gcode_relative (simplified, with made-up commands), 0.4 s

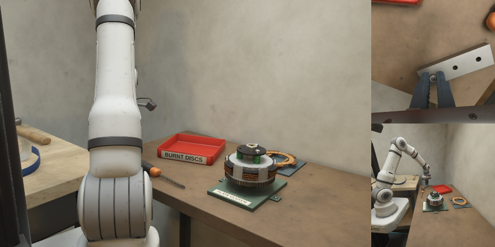R 320 436 34, 0 0 -100, -77 -64 0, 10. Camera -158 -445 384, 61 75 -26, 78 -63 2

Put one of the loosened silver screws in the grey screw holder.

G91 G1 X0.0 Y0.0 Z-3.4 A0.0 B0.0 C0.0 S0.1
